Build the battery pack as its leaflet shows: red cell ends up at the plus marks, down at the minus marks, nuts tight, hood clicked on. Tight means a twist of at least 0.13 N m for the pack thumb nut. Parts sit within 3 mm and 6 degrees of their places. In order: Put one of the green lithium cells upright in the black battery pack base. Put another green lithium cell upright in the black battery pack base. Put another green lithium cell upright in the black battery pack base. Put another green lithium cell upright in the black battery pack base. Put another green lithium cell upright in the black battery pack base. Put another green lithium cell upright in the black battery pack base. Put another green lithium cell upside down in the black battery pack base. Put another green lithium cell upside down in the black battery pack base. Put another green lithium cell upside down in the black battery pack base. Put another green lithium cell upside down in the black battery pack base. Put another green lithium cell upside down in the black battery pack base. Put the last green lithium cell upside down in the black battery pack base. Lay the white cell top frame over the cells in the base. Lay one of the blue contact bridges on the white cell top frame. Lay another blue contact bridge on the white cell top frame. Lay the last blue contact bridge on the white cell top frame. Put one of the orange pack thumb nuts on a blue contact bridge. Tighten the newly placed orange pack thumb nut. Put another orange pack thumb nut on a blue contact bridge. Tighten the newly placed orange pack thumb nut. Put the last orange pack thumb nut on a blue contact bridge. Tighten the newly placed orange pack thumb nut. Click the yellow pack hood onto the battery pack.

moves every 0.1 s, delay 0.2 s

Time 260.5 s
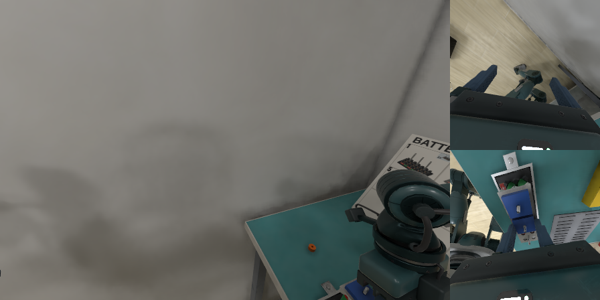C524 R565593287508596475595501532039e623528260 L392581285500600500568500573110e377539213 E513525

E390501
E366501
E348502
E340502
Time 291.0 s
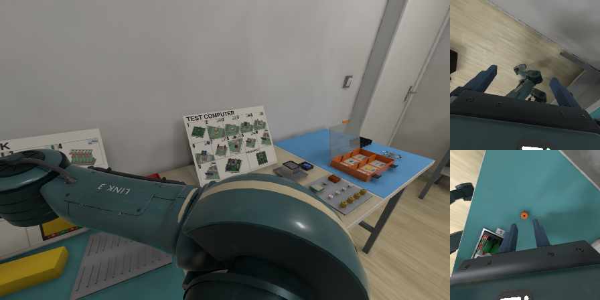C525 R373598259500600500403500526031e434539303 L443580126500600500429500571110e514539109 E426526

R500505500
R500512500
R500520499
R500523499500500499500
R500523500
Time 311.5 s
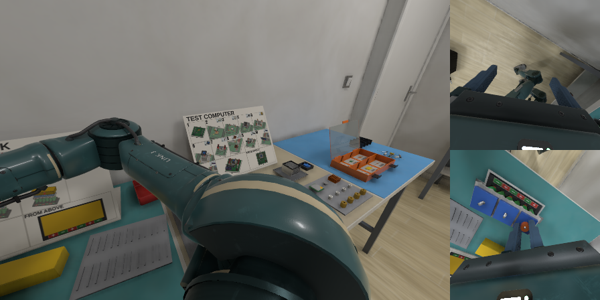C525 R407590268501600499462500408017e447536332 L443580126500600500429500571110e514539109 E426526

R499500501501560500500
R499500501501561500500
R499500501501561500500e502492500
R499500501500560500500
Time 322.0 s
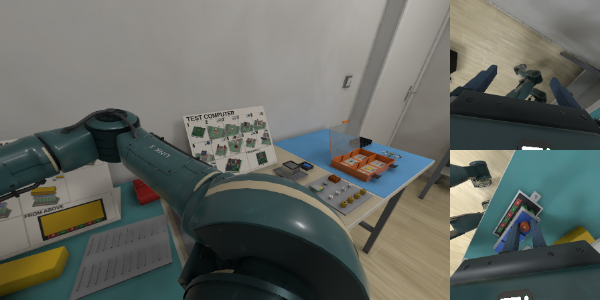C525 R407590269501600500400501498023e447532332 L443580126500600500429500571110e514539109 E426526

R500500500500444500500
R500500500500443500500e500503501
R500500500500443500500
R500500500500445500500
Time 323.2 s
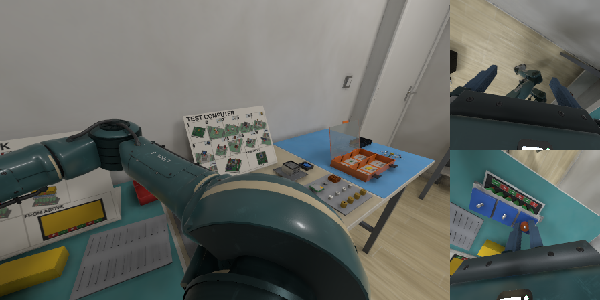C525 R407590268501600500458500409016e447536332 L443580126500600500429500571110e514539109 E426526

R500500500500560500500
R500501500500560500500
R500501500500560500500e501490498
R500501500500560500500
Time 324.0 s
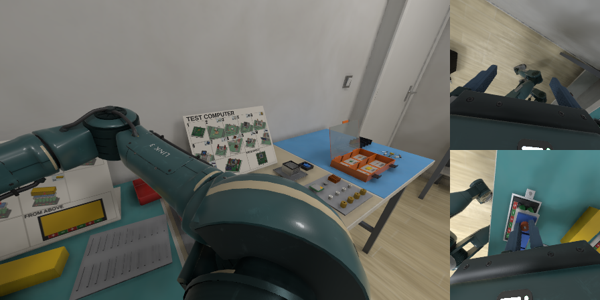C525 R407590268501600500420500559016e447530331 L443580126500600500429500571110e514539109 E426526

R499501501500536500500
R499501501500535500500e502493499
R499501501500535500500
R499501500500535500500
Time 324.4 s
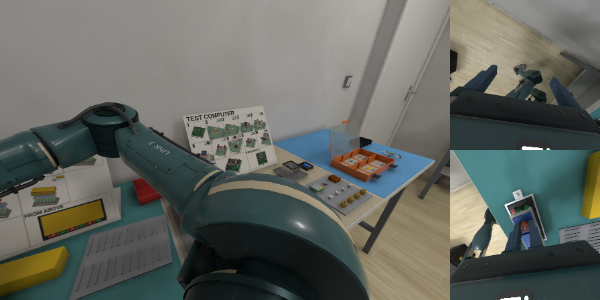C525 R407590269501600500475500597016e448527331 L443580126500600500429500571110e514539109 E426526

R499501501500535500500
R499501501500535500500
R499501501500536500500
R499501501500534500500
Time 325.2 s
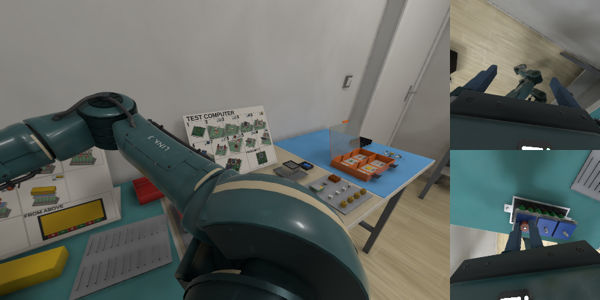C525 R407590268501600499561500579016e449524330 L443580126500600500429500571110e514539109 E426526

R500501501500512500500
R500501500501512500500
R500501500501512500500
R500500500500498500500
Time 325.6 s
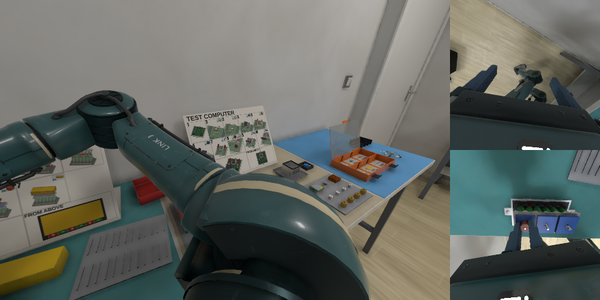C525 R407590269501600500574500567016e449523330 L443580126500600500429500571110e514539109 E426526

hold
hold
hold
hold
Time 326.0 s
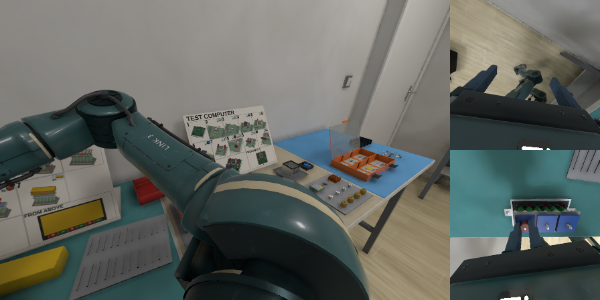C525 R407590269501600500573500568015e449523330 L443580126500600500429500571110e514539109 E426526

R500500500499508500500
R500500500499516500500
R500500500500519500500
R500500500500519500500
R500500500500517500500
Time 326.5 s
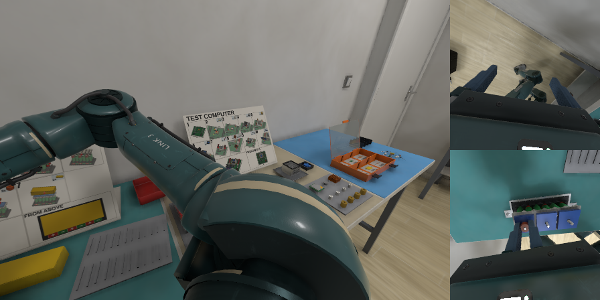C525 R407590269501600499584500554015e449522329 L443580126500600500429500571110e514539109 E426526

R500500500500514500500
R500500500500508500500
hold
hold
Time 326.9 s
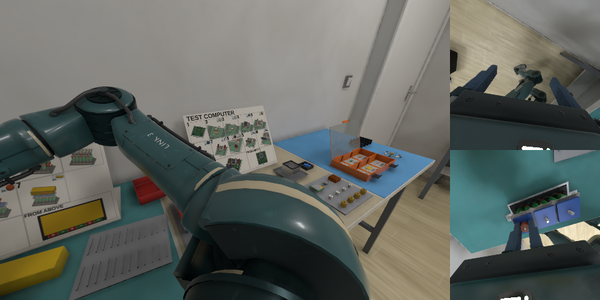C525 R407590268501600499593500538015e449521329 L443580126500600500429500571110e514539109 E426526

R500500500500501500514
R500500500500501500510
hold
hold
R500498500500500500506
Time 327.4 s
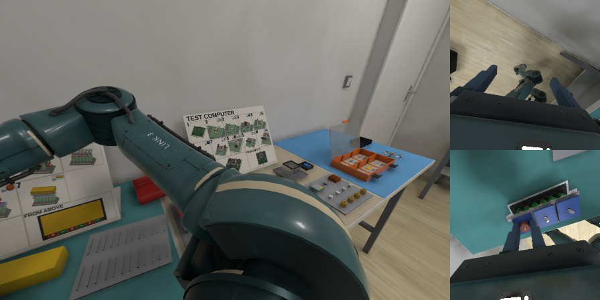C525 R407590268501600499593500536025e449521329 L443580126500600500429500571110e514539109 E426526

R500487501
R501477504500502500500
R506479515500505500500
R512488528500509500500
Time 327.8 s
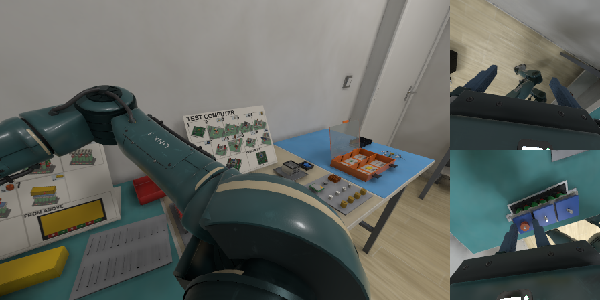C525 R407587269500600499593500536031e451519330 L443580126500600500429500571110e514539109 E426526

R518492545500515500500
R523493557500520500500e542499540
R526493562500521499500e549501540
R526494562500521499500e551505536
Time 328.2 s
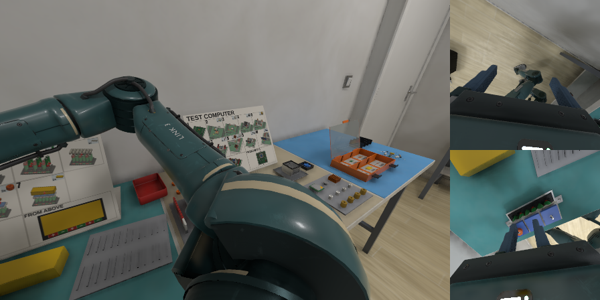C525 R412581280500600499597500523031e459518339 L443580126500600500429500571110e514539109 E426526

R525494562501521499500
R525494563501521500500
R526497563500521500500
R526501563500522499500
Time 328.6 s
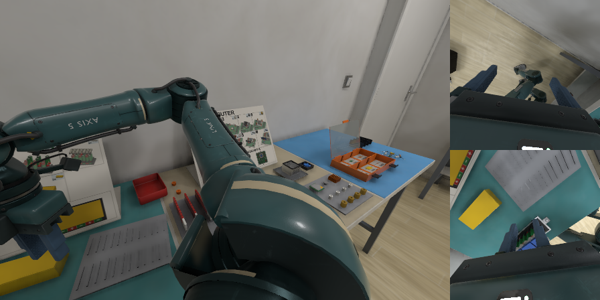C525 R424578310500600499599500488031e486522358 L443580126500600500429500571110e514539109 E426526

R525509563501522499500
R524517561501521499500
R524521561501522499500
R524522561501522500500
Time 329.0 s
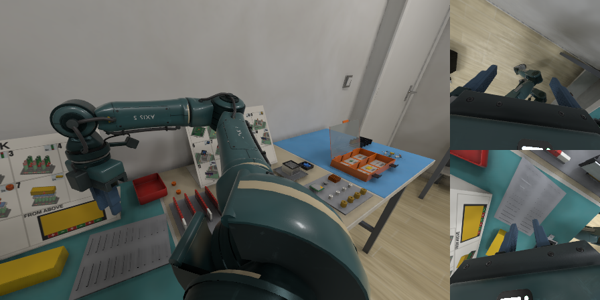C525 R435580337500600499590500457031e507533365 L443580126500600500429500571110e514539109 E426526

R525522561501521500500
R525521560501521499500
R524521560501521499500
R523521558501520500500
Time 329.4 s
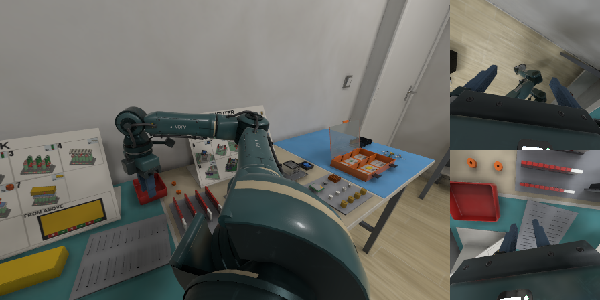C525 R445589363500600499572499431031e521544365 L443580126500600500429500571110e514539109 E426526

R518516545501515500500
R511510528501510500500
R504504513
hold
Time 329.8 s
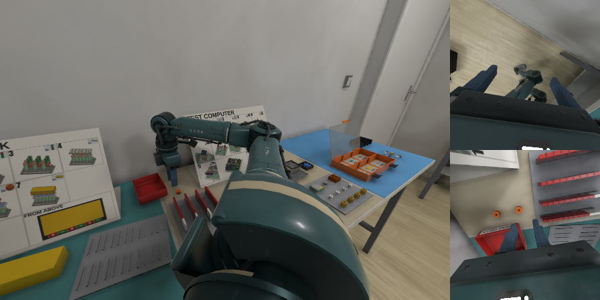C525 R453596382500600499554499416031e526548365 L443580126500600500429500571110e514539109 E426526

hold
hold
hold
hold
hold
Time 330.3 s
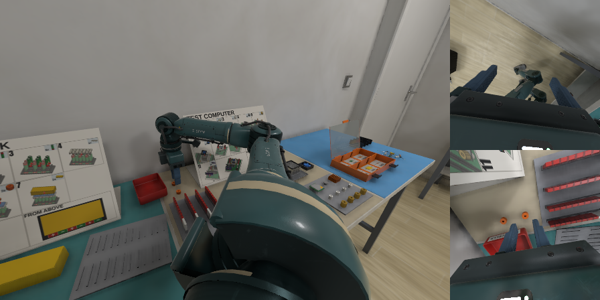C525 R454597385500600500550500414031e526548365 L443580126500600500429500571110e514539109 E426526

R499500500
hold
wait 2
R500506499
R500512499500501499500
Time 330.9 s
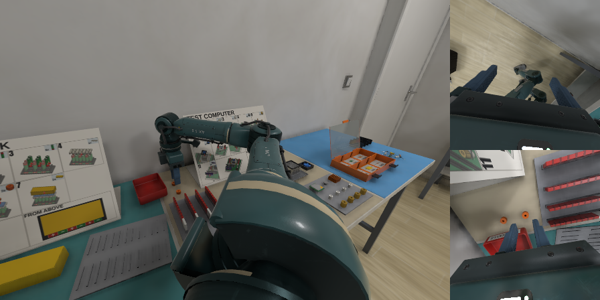C525 R454597385500600500550500414031e526548365 L443580126500600500429500571110e514539109 E426526

R501519499
R501524500
R501523500499500500500
R500518500
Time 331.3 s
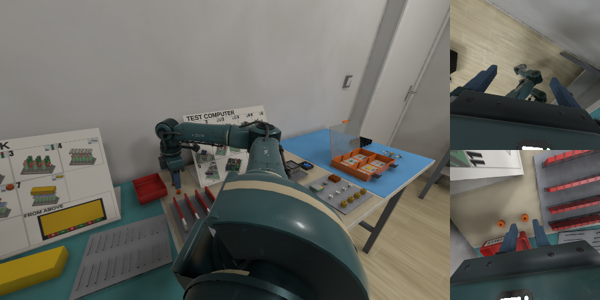C525 R454605385501600500549499413031e526548365 L443580126500600500429500571110e514539109 E426526

R500513500
R500509500
hold
hold
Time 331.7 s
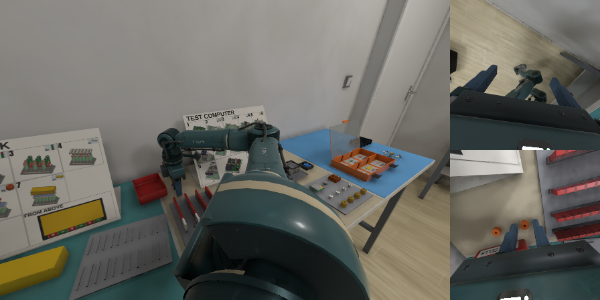C525 R454611385501600499549499413031e526548365 L443580126500600500429500571110e514539109 E426526

R500500500500500500477
hold
hold
hold
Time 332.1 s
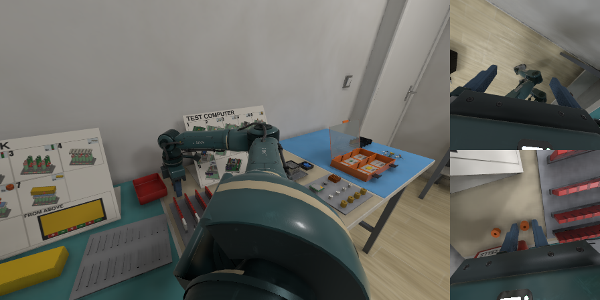C525 R454612385501600499549499413019e526548365 L443580126500600500429500571110e514539109 E426526

hold
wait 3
R500489500
R499477500
R498466498501499500500
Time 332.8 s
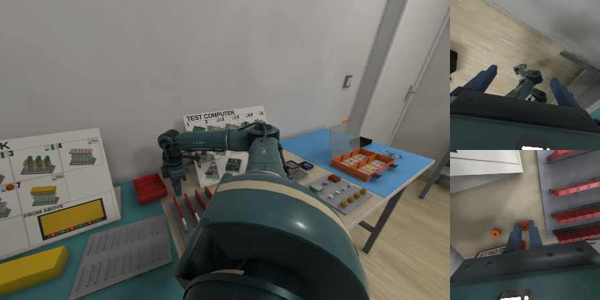C525 R454612385501600499549499413015e526548365 L443580126500600500429500571110e514539109 E426526

R497463495501496500500
R495468486501489500500
R492476476500482500500
R489477467500476500500
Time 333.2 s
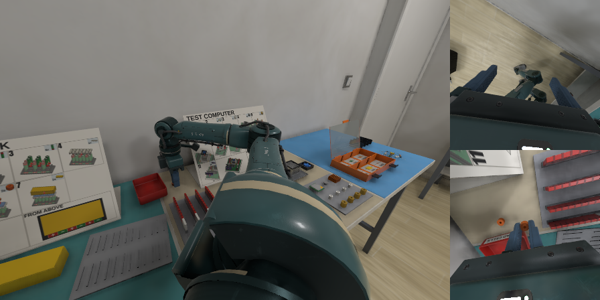C525 R454599384500600500552500414015e526548365 L443580126500600500429500571110e514539109 E426526

R488475461500473500500
R487473459499471500500
R487473459499471500500
R487473458500471500500e482482500
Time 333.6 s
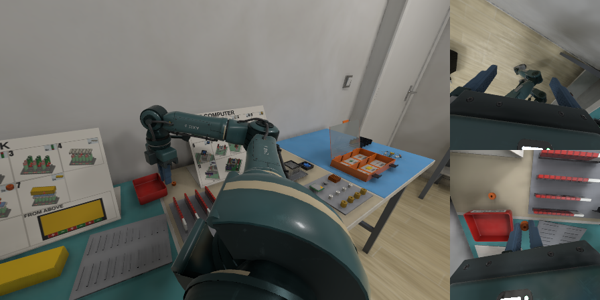C525 R449588371500600501577500436015e523546365 L443580126500600500429500571110e514539109 E426526

R487473458500471500500e480479500
R487472459500471500500e477480499
R488474459499471499500
R487473459499471499500
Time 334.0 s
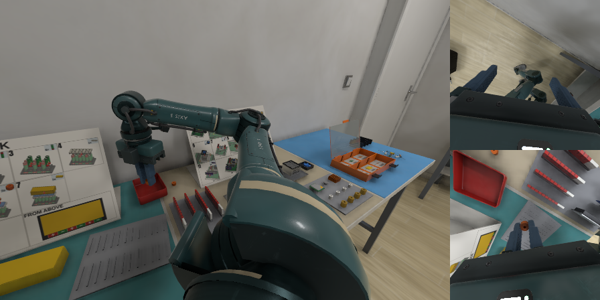C525 R443574351500600501598500480015e513537366 L443580126500600500429500571110e514539109 E426526

R487474459500471500500
R487484458500471500500
R486495457500471500500
R486507457499471500500
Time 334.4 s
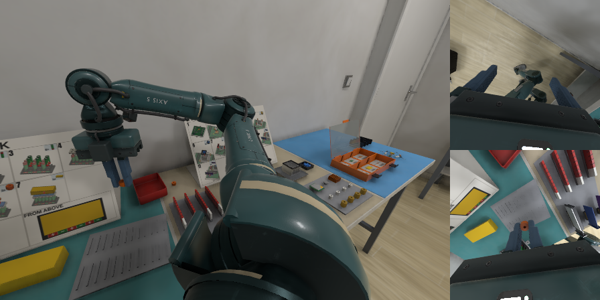C525 R438563333500600501597500524015e501528363 L443580126500600500429500571110e514539109 E426526

R486514455499471500500e471489491
R486518455499471500500
R485519455500471500500
R485520455500471501500
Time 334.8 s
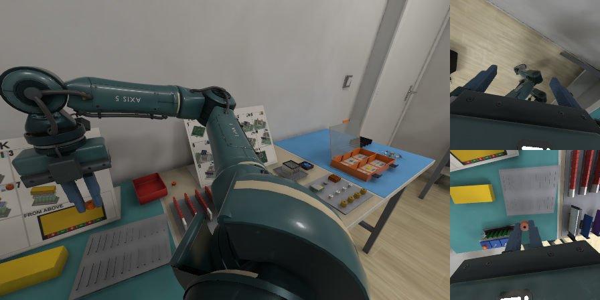C525 R432567314501600500578499563015e488523359 L443580126500600500429500571110e514539109 E426526

R485519455499471501500
R486518455499471500500
R486519455500471500500e462498475
R486518456500472501500
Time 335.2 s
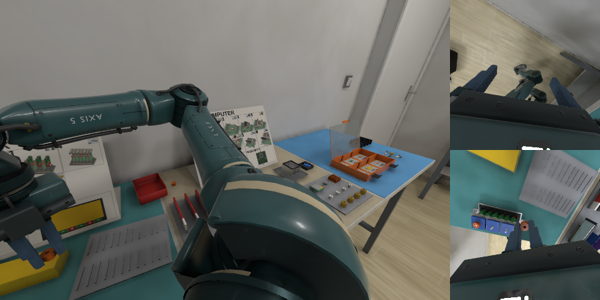C525 R426574297500600500549499587015e475522353 L443580126500600500429500571110e514539109 E426526

R487516460499474501500
R491511472499482500500
R495507485499490500500
R498503494
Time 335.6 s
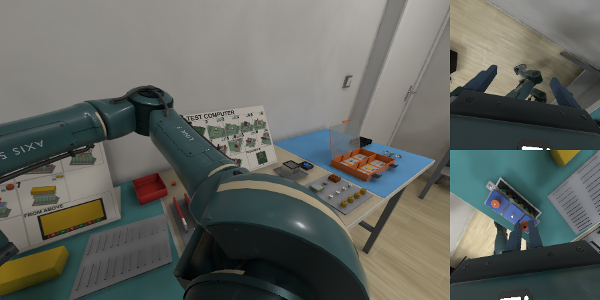C525 R420582276500600500505500600015e457523340 L443580126500600500429500571110e514539109 E426526

hold
hold
hold
hold
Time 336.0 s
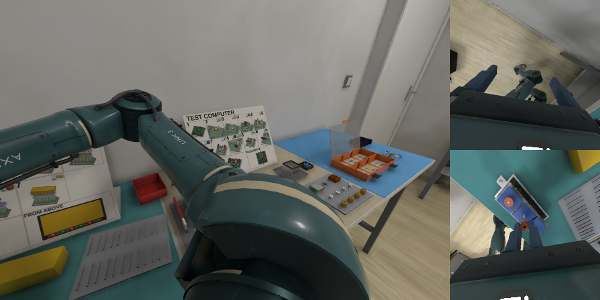C525 R419583274500600499500501600015e456524339 L443580126500600500429500571110e514539109 E426526

R499500500
R497501500
R495503500
R494503500
R495503500
R495503499
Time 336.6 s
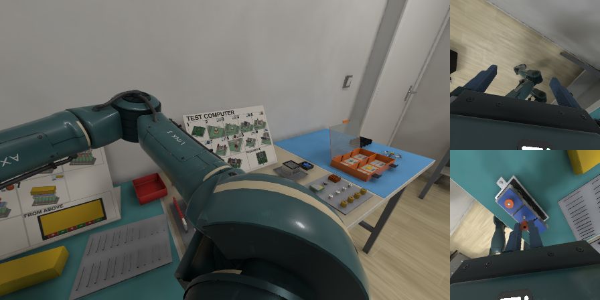C525 R418584274500600500500500600015e455524339 L443580126500600500429500571110e514539109 E426526

R497503499
R500503500
R501503500
R501503500
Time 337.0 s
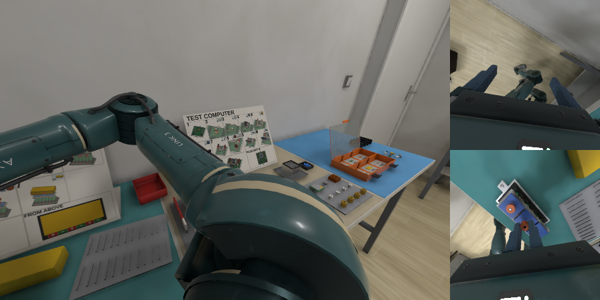C525 R416585273500600500500500600015e455525338 L443580126500600500429500571110e514539109 E426526

R501502500
R501502500
R501502500
R501503500
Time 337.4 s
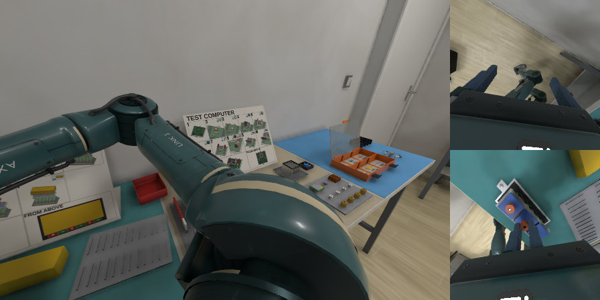C525 R417586273500600499500501600015e454526338 L443580126500600500429500571110e514539109 E426526

R500500500
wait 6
R501501500
hold
R501502501
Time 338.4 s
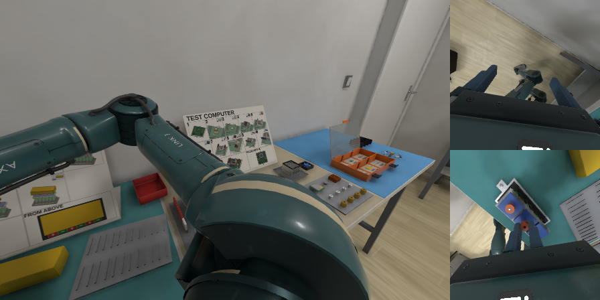C525 R417586273500600500500500600015e454526338 L443580126500600500429500571110e514539109 E426526

hold
R501503501501500499500
hold
R501502500
hold
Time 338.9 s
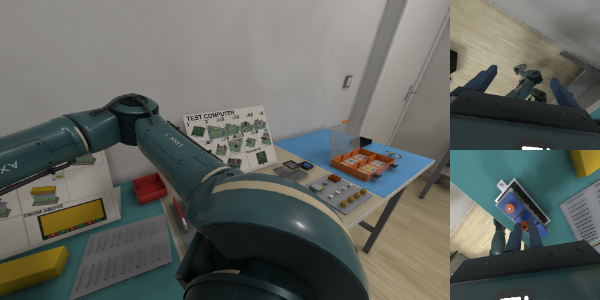C525 R417586274500600500500500600015e454525338 L443580126500600500429500571110e514539109 E426526

hold
R500502500
hold
R499501500
R500501500
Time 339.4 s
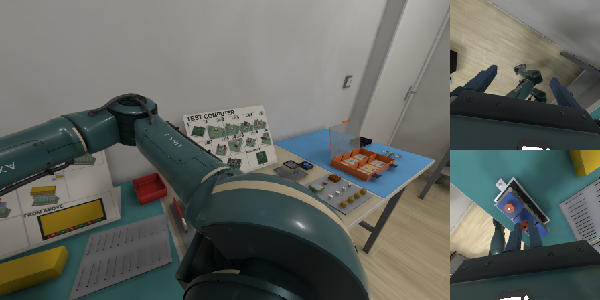C525 R417587274501600500500500600015e454526338 L443580126500600500429500571110e514539109 E426526

hold
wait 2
R500501500
R500503500
R500505500
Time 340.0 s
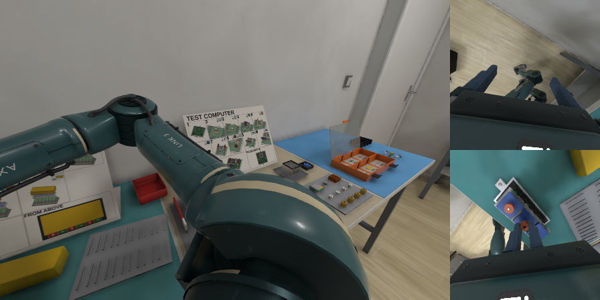C525 R417587274501600500500500600015e454526338 L443580126500600500429500571110e514539109 E426526

R500506500
R500505500
R500503500
hold
